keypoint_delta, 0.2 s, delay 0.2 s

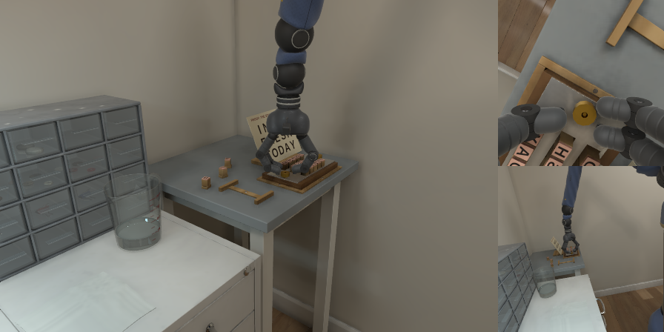R 98 372 914, 0 100 1, -98 0 21, 26, tips 0 -25 159, 15 24 160, -15 23 160. Base. Camera 409, 0 36 93, 100 1 0

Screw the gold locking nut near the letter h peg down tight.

R500512500496501501505501499t500500500i500500500m500500500 B500500500
